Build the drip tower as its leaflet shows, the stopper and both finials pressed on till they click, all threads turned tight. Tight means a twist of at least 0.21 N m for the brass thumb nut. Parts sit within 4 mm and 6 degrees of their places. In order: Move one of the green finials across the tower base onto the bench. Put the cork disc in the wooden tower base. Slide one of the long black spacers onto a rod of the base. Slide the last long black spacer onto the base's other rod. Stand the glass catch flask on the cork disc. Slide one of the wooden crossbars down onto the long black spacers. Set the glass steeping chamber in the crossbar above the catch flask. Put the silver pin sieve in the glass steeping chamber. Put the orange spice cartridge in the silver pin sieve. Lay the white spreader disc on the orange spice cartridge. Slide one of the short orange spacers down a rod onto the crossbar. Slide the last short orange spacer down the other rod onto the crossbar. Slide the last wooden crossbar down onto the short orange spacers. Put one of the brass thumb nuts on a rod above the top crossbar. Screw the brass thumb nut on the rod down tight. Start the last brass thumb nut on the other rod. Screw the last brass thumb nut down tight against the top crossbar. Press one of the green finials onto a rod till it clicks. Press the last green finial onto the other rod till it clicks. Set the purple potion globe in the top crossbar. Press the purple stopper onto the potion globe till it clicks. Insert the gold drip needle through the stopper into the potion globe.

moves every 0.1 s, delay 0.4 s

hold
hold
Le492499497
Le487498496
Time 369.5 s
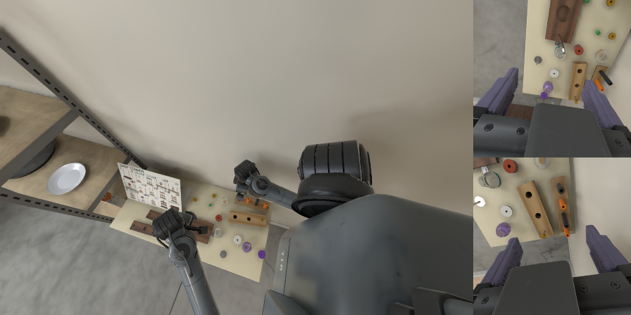C559 R505695313500600500529500596094e583646270 L448680265500600500529500596094e489651188 E427560

Le487497497
Le488497498
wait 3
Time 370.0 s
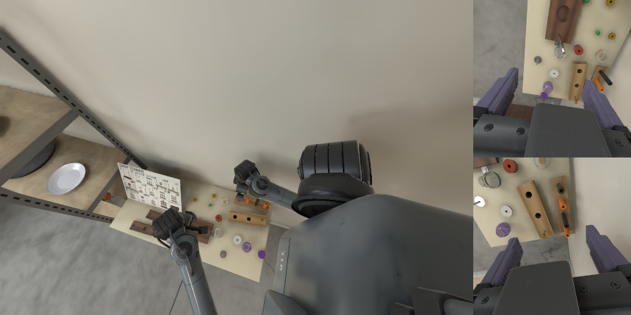C559 R505695313500600500529500596094e583646270 L448680265500600500529500596094e485650187 E427560

hold
B500501497
B501504492
B503507486
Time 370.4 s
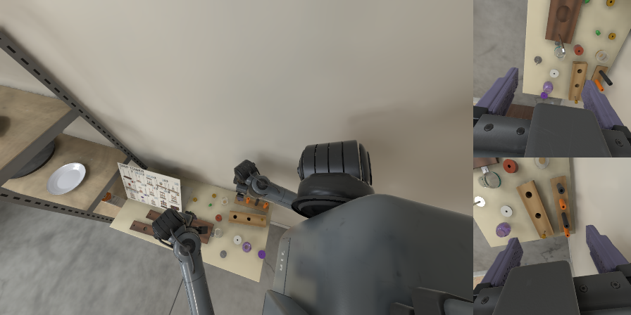C559 R505695313500600500529500596094e583646270 L448680265500600500529500596094e483650187 E427560

B504510480
B505513474
B506516468
B507519462
B509521456
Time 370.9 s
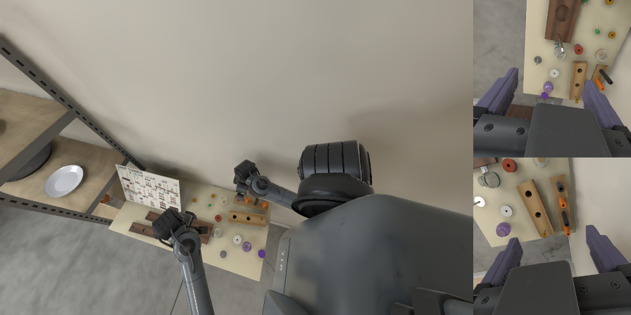C559 R506695313500600500531500595094e583646267 L448680265500600500531500595094e481650187 E427560

B510524451
B510526447
B511528442
B513530438
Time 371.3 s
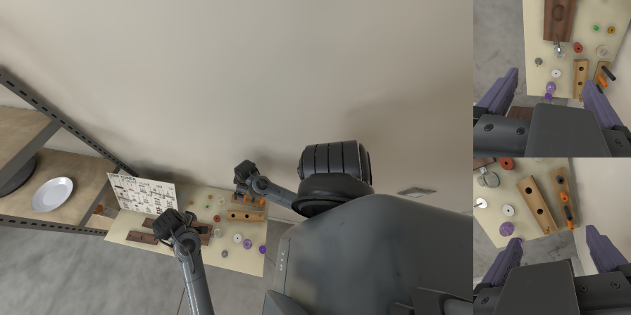C559 R510692316500600500529500596094e587643273 L452678267500600500529500596094e488647189 E427560

B514532434
B514534430
B515535427
B516537424
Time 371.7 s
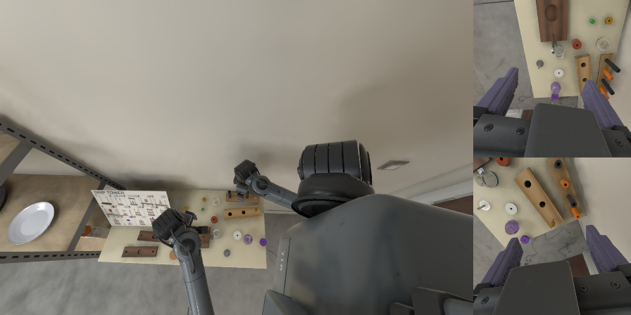C559 R509693314500600500531500595094e586644269 L451678267500600500531500595094e484648188 E427560

B517538422
B517539419
B517539418
B518540416
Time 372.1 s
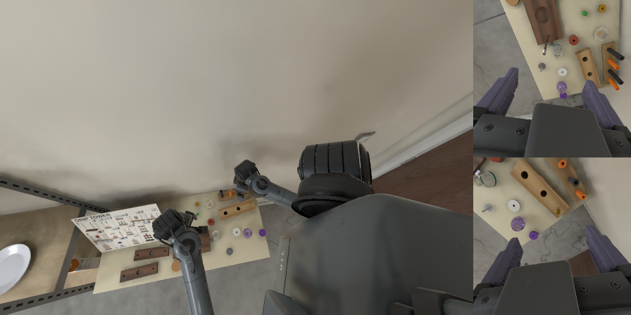C560 R513695311500600500532500595094e589646265 L454681264500600500532500595094e486650185 E427560

B518540416
B518540416
B518540416
B518540416
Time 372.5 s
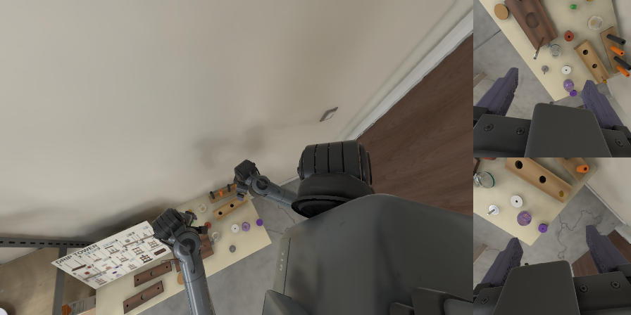C560 R511691314500600500532500595094e587642268 L452677267500600500532500595094e485646188 E427560

B517540417
B516539419
B516538422
B516537424
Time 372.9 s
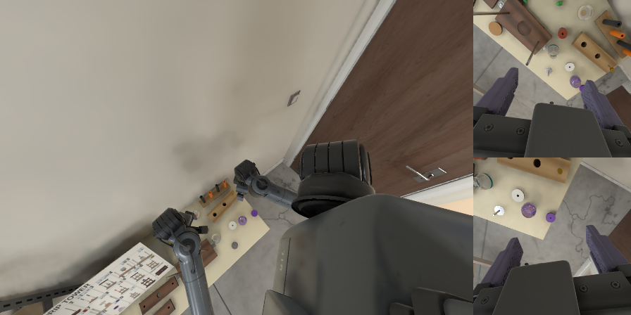C560 R511691314500600500532500595094e587642268 L452677267500600500532500595094e485646188 E427560

B516536426
B515534430
B514532433
B513530437
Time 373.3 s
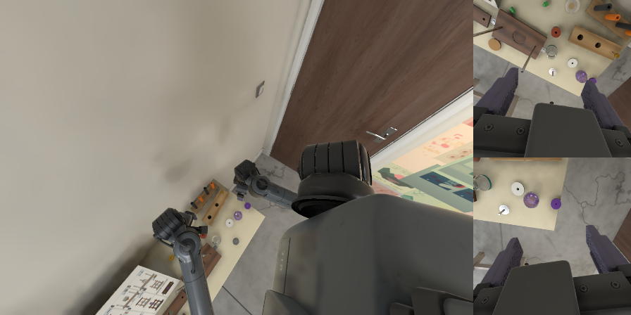C560 R510692316500600500532500595094e586643270 L451678269500600500532500595094e484647190 E427560

B511528441
B510526446
B510524451
B509522456
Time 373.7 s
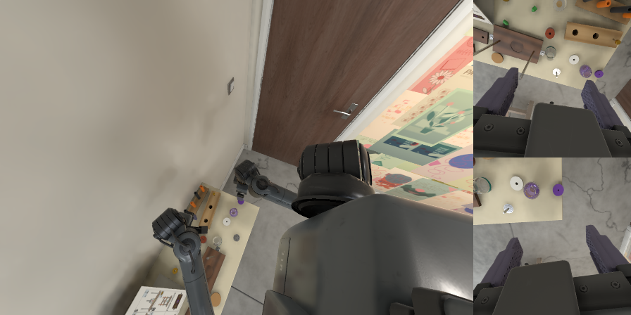C560 R508691314500600500534500594094e584643264 L449677269500600500534500594094e478646189 E427560

B507519461
B506516467
B505513473
B504510479
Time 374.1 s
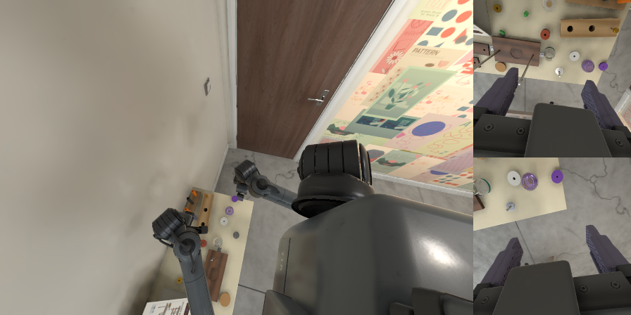C560 R512693312500600500529500596094e589644268 L454679264500600500529500596094e489648186 E427560

B503508485
B502505491
hold
hold
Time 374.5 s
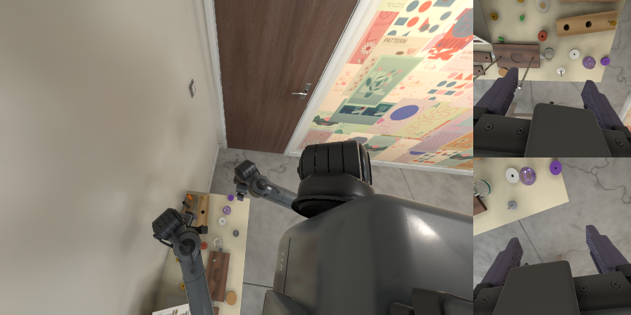C559 R511691316500600500528500596094e589642274 L454677267500600500528500596094e490646190 E427560

hold
hold
E502500
E516501
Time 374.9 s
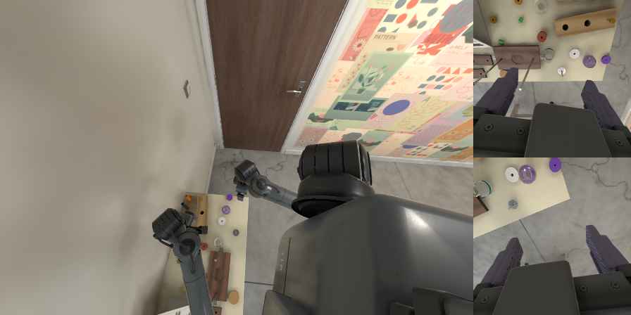C559 R510691317500600500527500596094e589642275 L454677267500600500527500596094e491646190 E427560

E541503
E572506
E603508
E628510
E647511
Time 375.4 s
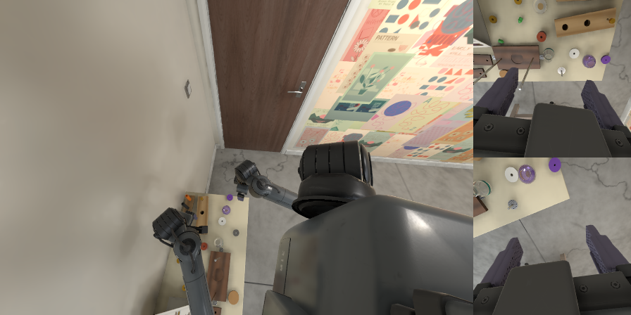C559 R511691317500600500528500596094e589642274 L454677267500600500528500596094e491646190 E429560

E656511
E657511
E647511
E629510
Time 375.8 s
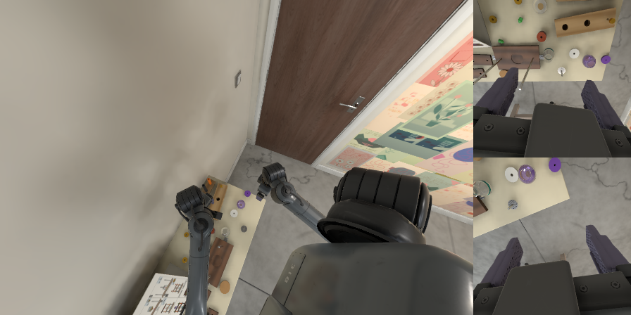C561 R536691308500600500558500581094e596642242 L466677281500600500558500581094e474646196 E455562

E603508
E571505
hold
hold
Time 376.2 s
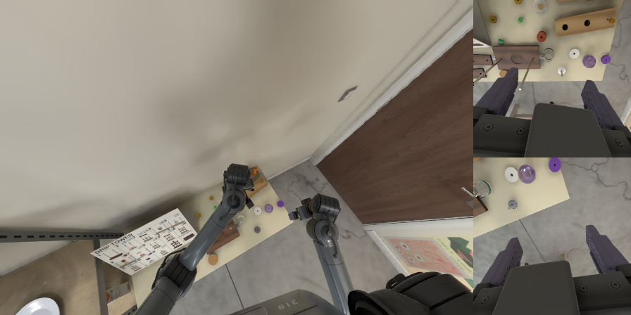C564 R574691272500600500596500527094e579642183 L502677293500600500596500527094e455646222 E493565

hold
hold
hold
hold
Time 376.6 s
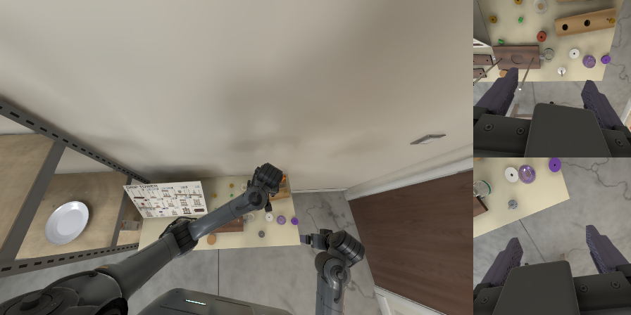C566 R583690235500600500599500484094e550641152 L527676285500600500599500484094e455645240 E510566

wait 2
Le502502494
Le503503489
Le504502489
L500500500500500500460e504502490
L497505500502505499460e497503490
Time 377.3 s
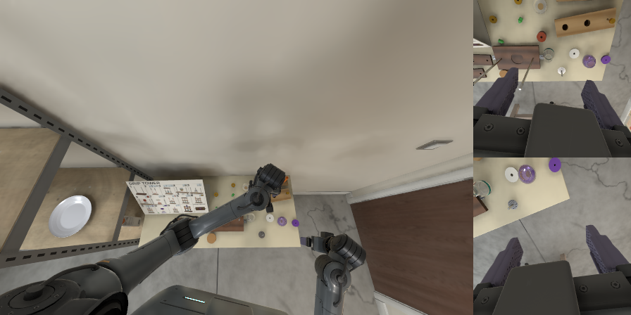C566 R583690232500600500598500481094e548641150 L529676284500600500598500481094e455645241 E511566

L492512500505512499460e487506489
L488516500506516498500e481507489
L489517500506518497500e480507488
L489517500506518497460e481506485
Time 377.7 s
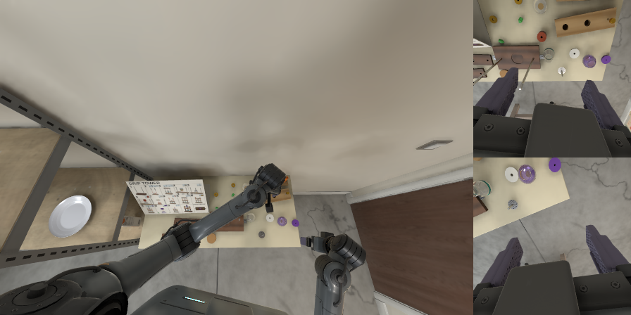C566 R583690232500600500598500481094e548641150 L529676284500600500598500480094e456647236 E511566

L489517500506517497467e482506483
L489517500505517497500
L489517500505518497500
L489516499505518496500
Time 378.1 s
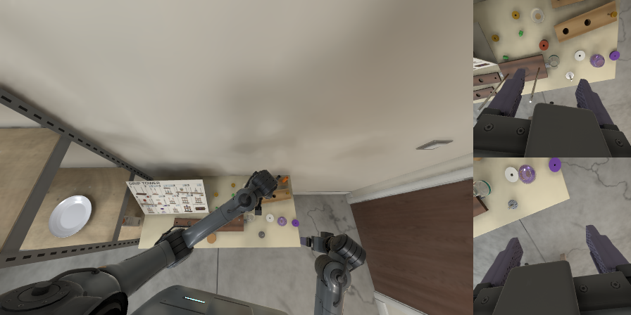C566 R583690232500600500598500481094e548641150 L525682284504600508591500459069e450649232 E511566

L489517499504518496500
L489517499503518496500
L489517499503518496500
L489517498503518496500
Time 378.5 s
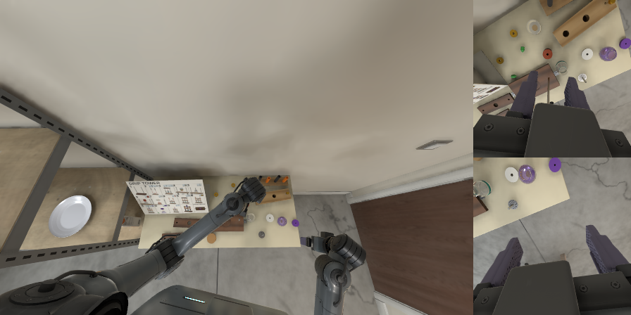C566 R583690232500600500598500481094e548641150 L520691284512598514575500434036e440652222 E511566

L489517497503518496500
L489517497502518496500
L489517498501518496500
L489517498501518496500
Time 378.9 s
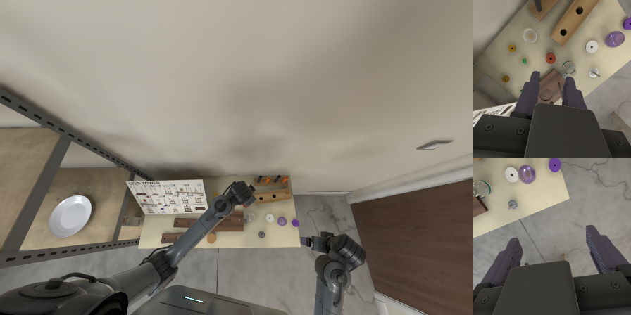C566 R583690232500600500598500481094e548641150 L515698284522596514554500416036e439652211 E511566

L488517497501518497500
L488517497501518498500
L488518497500518498500
L488518498500519498500
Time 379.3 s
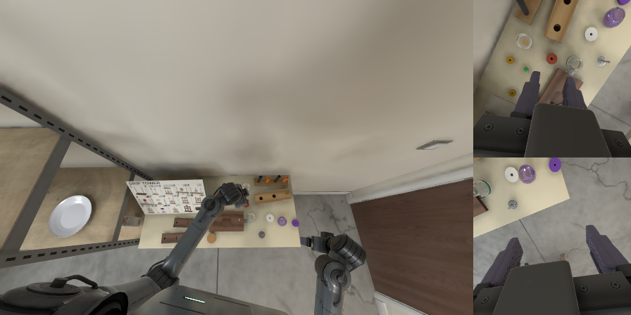C566 R583690232500600500598500481094e548641150 L511705283531595510531500405036e442651205 E511566

L488517497500519499500e503501517
L487517497500518500500e496502520
L486518498500518500500
L486519497500519500500
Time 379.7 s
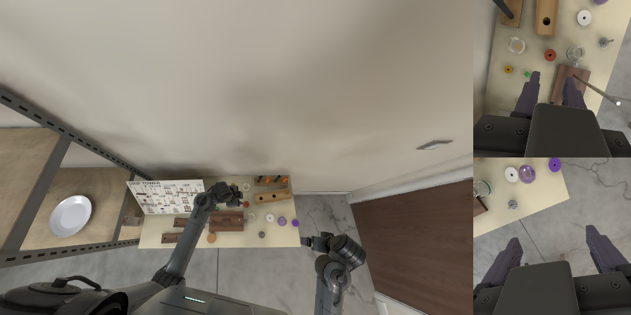C566 R583690232500600500598500481094e548641150 L505714281537593500500500400036e449650204 E511566

L486518497500519501500
L486517497500519502500
L486518498500518502500
L486518498501518502500
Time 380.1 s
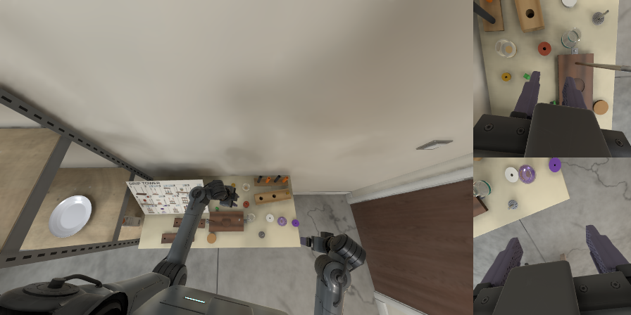C566 R583690232500600500598500481094e548641150 L499722280536593490472500404036e447651213 E511566

L485518497502519502500
L485518498502519502500
L485518498502518503500
L486517499503518503500
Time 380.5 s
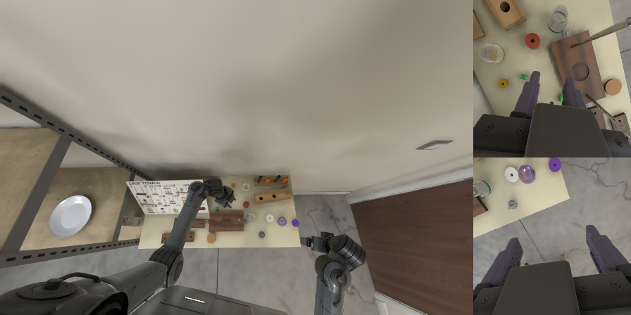C566 R583690232500600500598500481094e548641150 L493730279530594481446500416036e441652222 E511566

L486517498504518503500
L486517499504518503500
L486517499504518502500
L486517500505517502500
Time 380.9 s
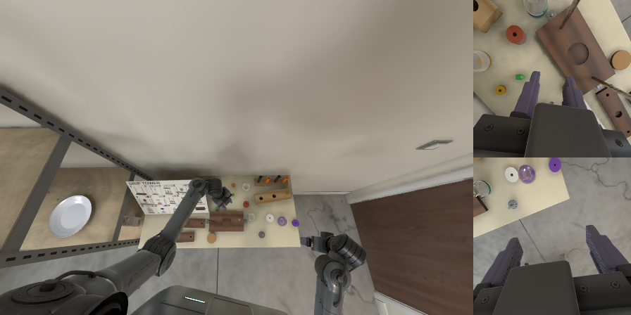C566 R583690232500600500598500481094e548641150 L487737278521595477427500432036e435651228 E511566

L485517499505517502500
L486517500506518502500
L487517500506518501500
L487517500506518501500
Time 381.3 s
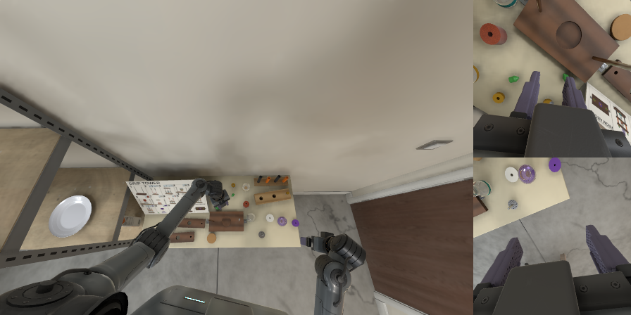C566 R583690232500600500598500481094e548641150 L481744277511597478411500455036e429650233 E511566

L487517500506517501500
L489518500507517500500
L490518501507518499500
L492518501506517499500
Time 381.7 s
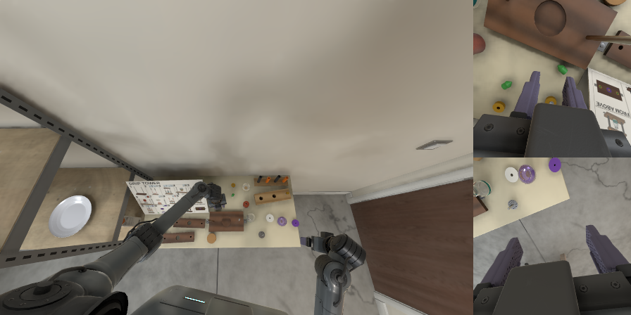C566 R583690232500600500598500481094e548641150 L475752277503599484402500481036e423648237 E511566

L495517501506515499500
L498511501504510499500
L499504500502504500500
hold
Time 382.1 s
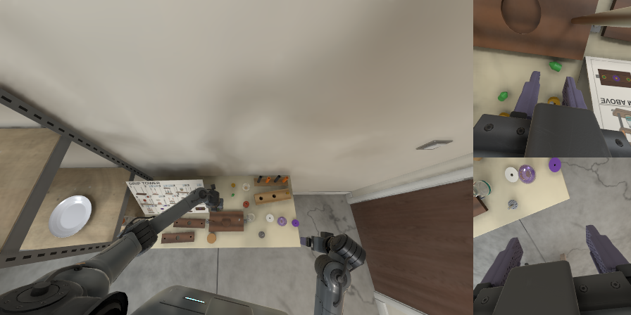C566 R583690232500600500598500481094e548641150 L470760277500600494400500508036e419647240 E511566

hold
L501509501
L503517502500499500500
L505521501
